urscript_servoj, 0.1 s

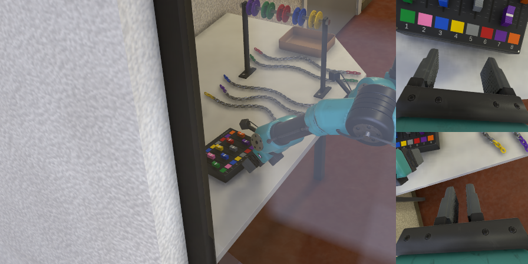R joints -10 41 129 -128 48 -33, 625 -123 161, 66 -24 -71, -34 -94 0, 17. L joints -8 69 66 142 -15 15, 823 -15 46, 56 -20 -81, -35 -94 0, 70. Camera 343 1429 1261, 34 -74 -58, -93 -36 -8
servoj([-0.1823, 0.7126, 2.2530, -2.2336, 0.8322, -0.5845]) # right
rq_move(210) # right
servoj([-0.1341, 1.1980, 1.1544, 2.4811, -0.2632, 0.2664]) # left
rq_move(66) # left

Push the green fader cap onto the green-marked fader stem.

servoj([-0.1308, 1.1982, 1.1568, 2.4964, -0.2561, 0.2562]) # left
